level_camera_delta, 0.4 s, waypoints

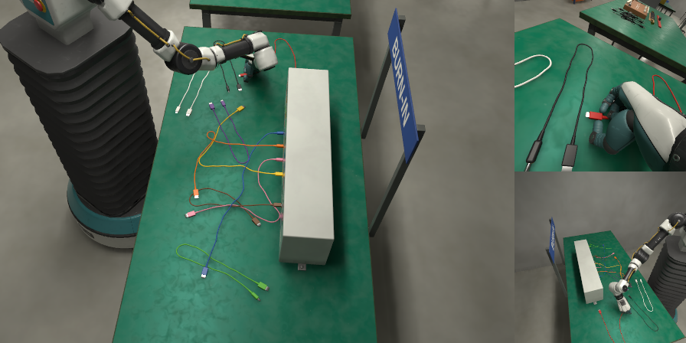R -6 1349 1401, -29 96 -1, -1 0 100, 7, tips 18 30 106, 18 61 107, 6 43 74, -10 40 66, -21 39 60. Base. Camera 1344, 3 82 57, 100 -3 0

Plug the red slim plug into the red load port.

R498505500500500501501t499498500i500494501m500500499r500500500l500500500 B500500500
